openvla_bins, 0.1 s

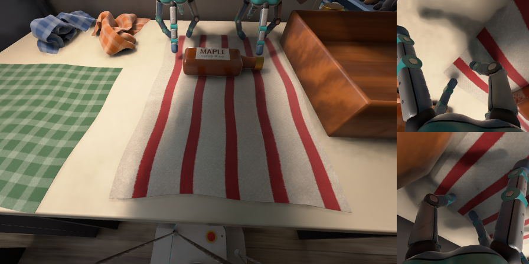R 148 -263 424, 1 52 85, -100 -4 3, 36, tips 0 -25 123, 94 0 110, 0 25 123, -93 0 111. L -53 -272 429, 2 51 86, 100 2 -3, 36, tips 0 25 124, 96 0 108, 0 -24 123, -94 0 110. Base. Head 3 54. Camera 211, 0 -58 -81

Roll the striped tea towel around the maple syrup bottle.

128 129 129 128 128 128 72 128 128 128 128 128 128 128 128 128 128 128 128 128 128 129 128 128 128 73 128 128 128 128 128 128 128 128 128 128 128 128 128 128 128 128 128
